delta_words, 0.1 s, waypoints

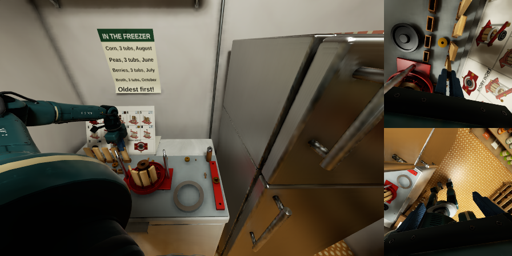R 288 70 22, -1 100 0, 77 0 -64, 110. L -371 464 509, 0 100 0, -2 0 100, 8. Base. Head 34 34. Camera 586, 0 55 83, 100 0 0

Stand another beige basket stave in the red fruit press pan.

R down 1 tipaway 0 L up 33 tipaway 0 close 8 B500500500 E495501
